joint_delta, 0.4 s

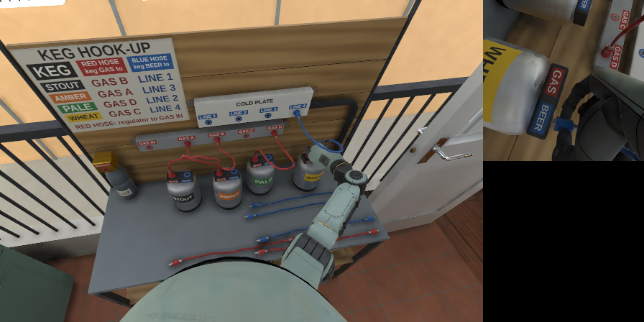R joints 45 32 54 75 -55 -158, 740 -406 222, 82 -45 -36, 50 86 6, 3, tips 20 40 128, 28 70 129, 8 54 76, -14 52 67. Torso joints 699. Base. Camera 104 -4 953, 63 -5 -78, -9 -100 0

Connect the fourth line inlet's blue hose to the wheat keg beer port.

R504507470516501474497t504519490i500482491m500500500r500500500 B500500500
